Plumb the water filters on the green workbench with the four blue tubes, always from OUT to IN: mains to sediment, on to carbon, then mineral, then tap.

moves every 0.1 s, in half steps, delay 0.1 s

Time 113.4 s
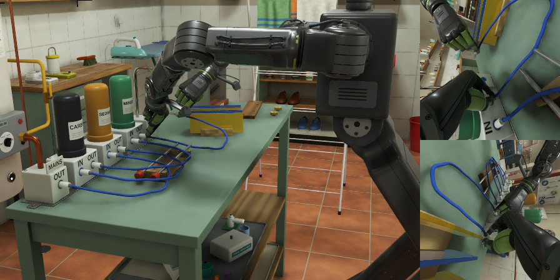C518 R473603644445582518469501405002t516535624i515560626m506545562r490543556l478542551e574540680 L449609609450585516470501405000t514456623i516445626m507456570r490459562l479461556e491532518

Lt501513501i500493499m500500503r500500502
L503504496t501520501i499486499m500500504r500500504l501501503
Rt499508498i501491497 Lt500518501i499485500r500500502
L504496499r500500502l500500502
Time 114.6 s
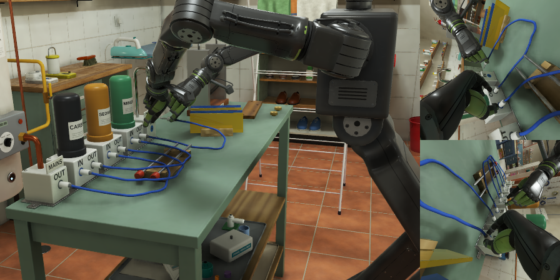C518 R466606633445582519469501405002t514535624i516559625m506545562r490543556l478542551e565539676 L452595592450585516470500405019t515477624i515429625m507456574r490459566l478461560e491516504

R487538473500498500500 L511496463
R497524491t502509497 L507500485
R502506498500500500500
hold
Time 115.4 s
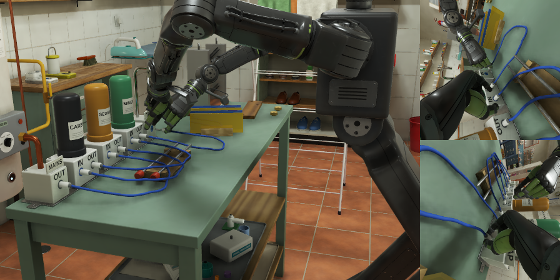C518 R463612628446582518470501405002t514535624i516559625m506545562r490543556l478542551e559542671 L454595585451586516469500405019t515477624i515429625m507456574r490459566l478461560e493513495

hold
hold
R502496498
R502496500
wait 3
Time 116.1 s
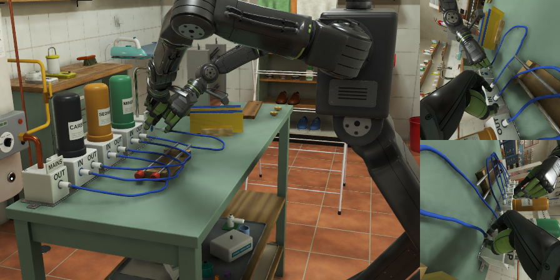C518 R463612628446582518469501405002t514535624i516559625m506545562r490543556l478542551e559542671 L454595585451586516469500405019t515477624i515429625m507456574r490459566l478461560e492513495

R498496500498504498500
R494494501499506496500
R492494501499506494500
R491496503499506496500
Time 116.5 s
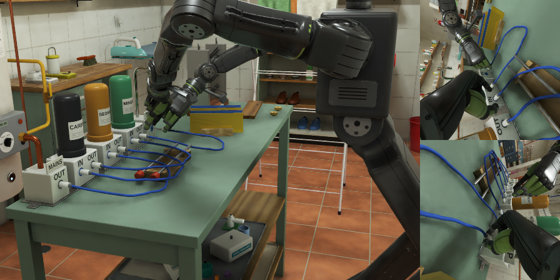C518 R462612629448583519467501406002t514535624i516559625m506545562r490543556l478542551e558542671 L454595585451586516469500405019t515477624i515429625m507456574r490459566l478461560e492513495

R491496503
R489496502
R489498502e489504492
R489498502e486504489
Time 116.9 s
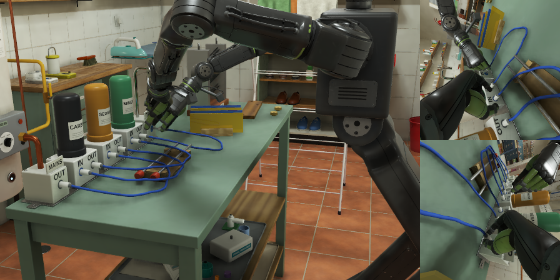C518 R460612630450584520465501406002t515535624i516559625m506545562r490543556l478542551e556542670 L454595585451586516469500405019t515477624i515429625m507456574r490459566l478461560e492513495

hold
R498496500500500500500
hold
hold
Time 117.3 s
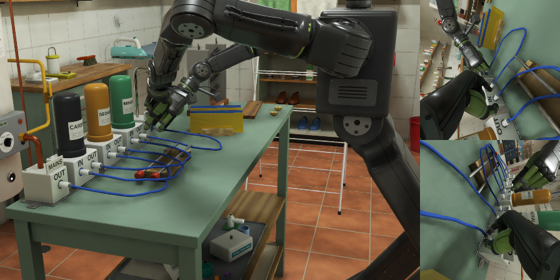C518 R458612630450584520465501406002t515535624i516559625m506545562r490543556l478542551e555542669 L454595585451586516469500405019t515477624i515429625m507456574r490459566l478461560e492513495

hold
hold
R500496500t503514496i502488496m500500501
R498494502t504518494i503484494
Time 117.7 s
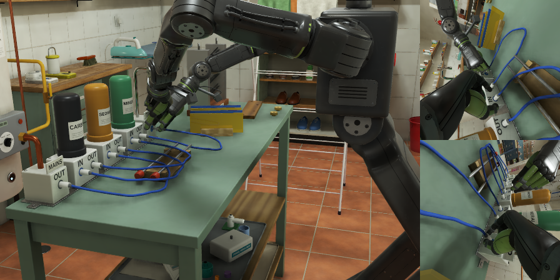C518 R458612630450584520465501406002t515535624i516559625m506545563r490543556l478542551e555542669 L454595585451586516469500405019t515477624i515429625m507456574r490459566l478461560e492513495

R494496501i503483493
R489498502t503522492i504479491
R487498506t503526489i504475489m500501500
R487498506t502530486i503472486
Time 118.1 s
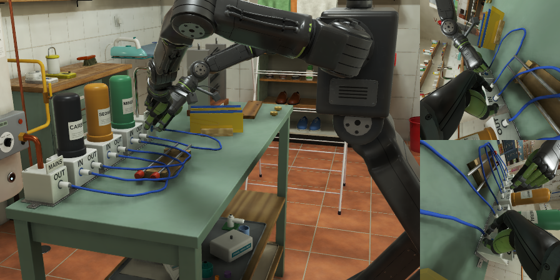C518 R457611631450584520465501406001t518536624i521559625m506545563r490543556l478542551e554543668 L454595585451585516469500405019t515477624i515429625m507456574r490459566l478461560e492513495

R491498503t502533484i501469483m500500499
Rt504536481i505466480
Rt505537480i507464479
hold
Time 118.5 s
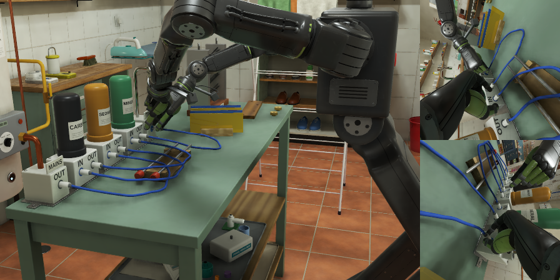C518 R456611631450584519465501406000t516536624i517559625m506545562r490543556l478542551e554544667 L454595585451586516469500405019t515477624i515429625m507456574r490459566l478461560e492513495

Rt503529487i505472486
R498498502t501510497i501490497
R500498500t500499500i500501500
Rt500497500i500503500
R502498500t500496500i500504500
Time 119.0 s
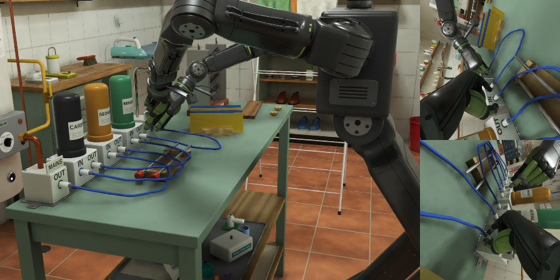C518 R456611631450584519465501406002t517535625i516560625m506545562r490543556l478542551e554544667 L454595585451586516469500405019t515477624i515429625m507456574r490459566l478461560e492513495

R511498496500498498500
R520498491499494496500t500497500m500500501r500499501l500500501
R524498490499494496500t499498500m500499506r500498503l501498503
R524498490498496498500i499500500r500499503l501498505
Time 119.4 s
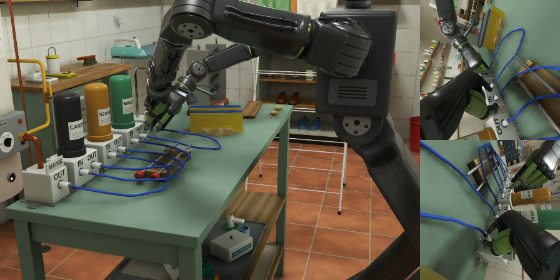C518 R457611630451585518467501406008t516531624i516563625m506545563r490543556l478542551e554544668 L454595585451586516469500405019t515477624i515429625m507456574r490459566l478461560e492513495

R514498492500496498500t499499500i499500500r500499506l500499503
Rm500500502l500500502
R502498498m500500502r500500503l500500502
Rm500500502r500500502
